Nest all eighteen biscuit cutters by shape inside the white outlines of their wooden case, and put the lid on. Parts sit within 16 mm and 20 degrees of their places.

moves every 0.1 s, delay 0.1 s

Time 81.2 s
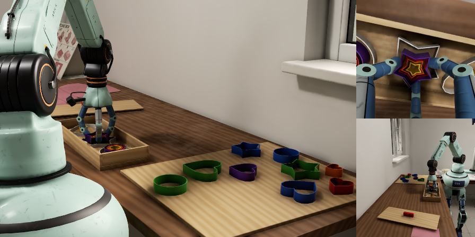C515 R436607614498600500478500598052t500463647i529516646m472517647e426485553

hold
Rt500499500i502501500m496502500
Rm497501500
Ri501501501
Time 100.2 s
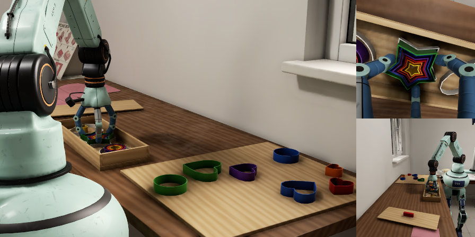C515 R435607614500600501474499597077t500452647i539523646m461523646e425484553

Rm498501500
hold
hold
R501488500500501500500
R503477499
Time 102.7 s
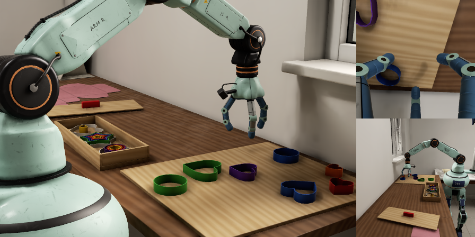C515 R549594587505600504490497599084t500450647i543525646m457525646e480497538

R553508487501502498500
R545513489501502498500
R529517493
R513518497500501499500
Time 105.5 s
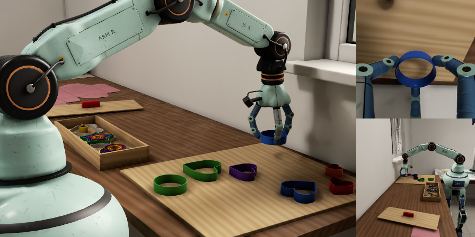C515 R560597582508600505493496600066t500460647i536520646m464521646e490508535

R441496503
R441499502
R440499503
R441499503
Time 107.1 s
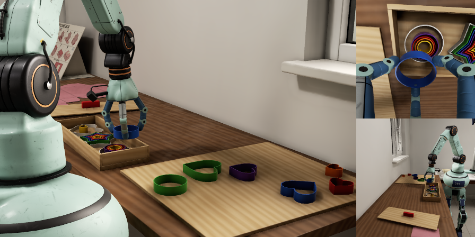C515 R458596587507600504494496600066t500460647i536521646m464521646e432468534

R486513501
R495510500
hold
R500500500
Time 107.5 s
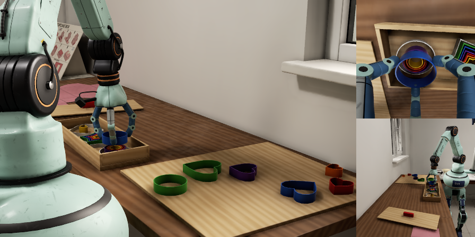C515 R452600587506600503494497600066t500460647i536521646m464521646e429469536

hold
hold
R501503501
R501507501501500500500
R501508501
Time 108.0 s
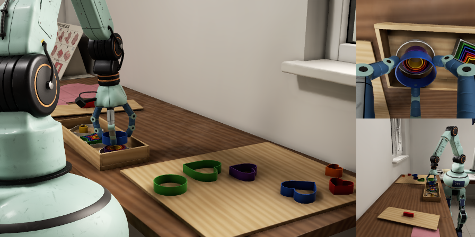C515 R452601587506600503494497600066t500460647i536521646m464521646e429470537

R500508500
R500507500
R500507500
R500507499
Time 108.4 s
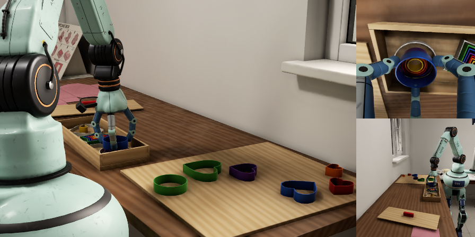C515 R453604588506600504494496600066t500460647i536521646m464521646e430471539

R499507499t500504499i495497499m506498499
R499505499t500501500i498499500m502499500
R500502500t500499500i501501500m499500500
Rt500497500i503502500m497501500
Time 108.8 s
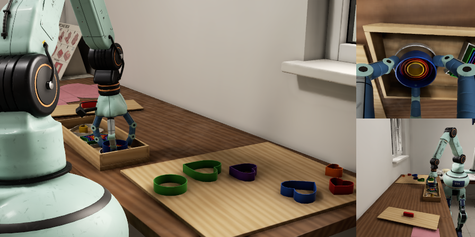C515 R452607587506600504494496600067t500459647i536521646m464521647e430473541

Rt500496500i504502500m496502500
hold
Rt500497500i501501500m499501500
hold
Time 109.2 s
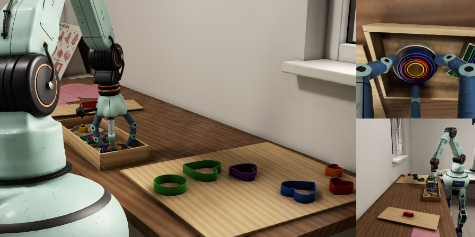C515 R452607587506600504494496600075t500455647i540523647m460523647e431473541

hold
hold
R500489500
R502478498
R508474489499501500500
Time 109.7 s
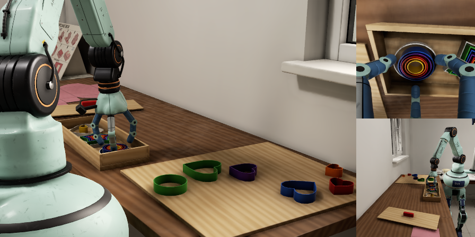C515 R453604587506600504494496600076t500454647i540523647m460523647e430472539

R515476479499502501500t500494500i505503500m495503500
R523483466499503502500t500491500i508504500m492504500
R530490456499504502500m493504500
R534495451499504501500
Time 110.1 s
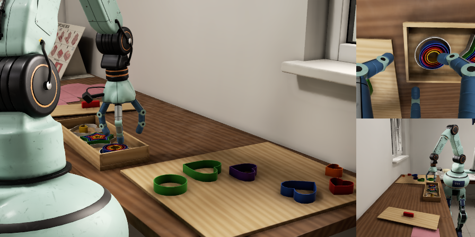C515 R460595576504600503497497600089t500447647i545526647m455526647e431465529

R535499450499504501500
R534500451499504501500
R534500451498504501500
R534501449498504501500
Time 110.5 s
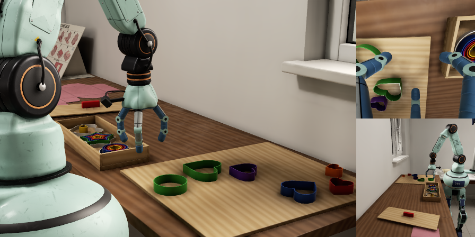C515 R476594554502600503503497600094t500445647i547527647m452527647e438461520

R533503451498504501500
R531507456498504501500
R525512463498504500500
R516516476
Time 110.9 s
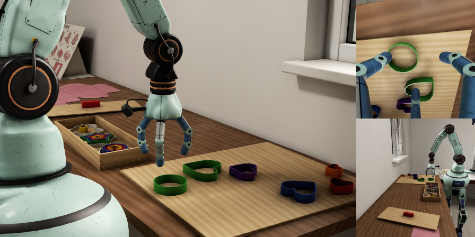C515 R490596534500600501509499600094t500445647i547527647m452527647e447460514

R508517488499501500500
R503511496
R501504499
R500501500
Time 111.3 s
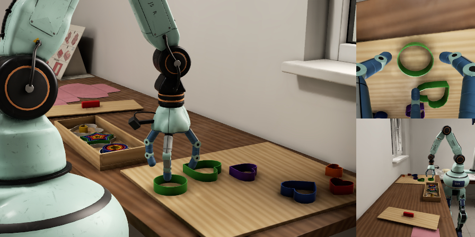C515 R493602529500600501511499599094t500445647i547527647m452527647e454463514

hold
R500502500
R500509500
R499517500
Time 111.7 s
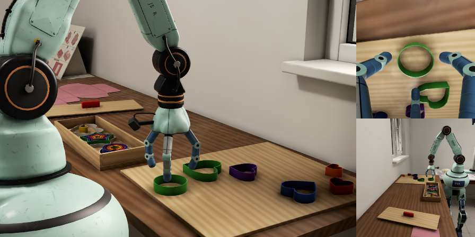C515 R493603529500600500511500599094t500445647i547527647m452527647e455464515

R499518500
R500515500
R500511500
R500508500t500505500i496498500m504498500
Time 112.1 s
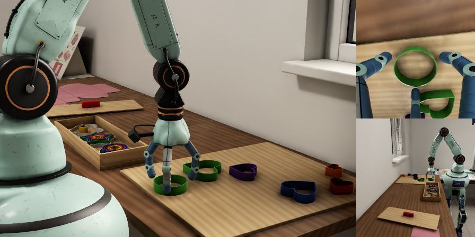C515 R493609529500600500511500599094t500445647i547527647m452527647e460467518

R500504500
R500502500i496498500m504498500
Rt500504500i496497500m504498500
Rt500504500i496497500m504497500
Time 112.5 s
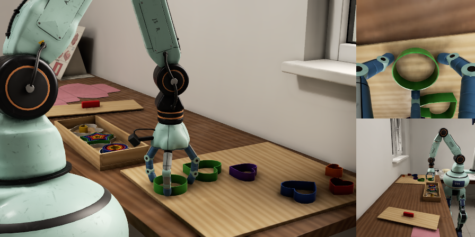C515 R493612529500600500511500599085t500450647i544525647m456525647e462469519

Rt500505500i496498500m504497500
Rt500505500i496498500m504497500
R500498500t500501500i499500500m501500500
R500488500500501500500t500504499i495497499m506497499
R499477502t500505499i492495499m508495499
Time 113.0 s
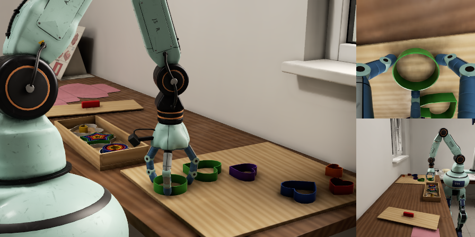C515 R493611529500600500511500599078t500454647i541524647m459524647e461469519

R494471510500503500500
R487471519499505500500t500505499m507496499
R478477532499506500500
R471485543500507501500
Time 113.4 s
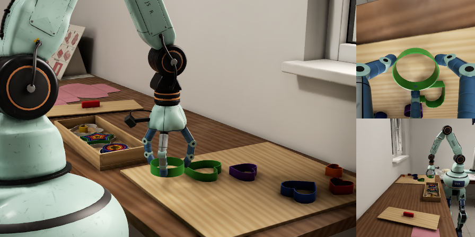C515 R491601532500600500514500599076t500454647i540523646m460523647e451462515

R467493548500508501500
R467498549500508501500
R466500550501507501500
R465501551501508501500
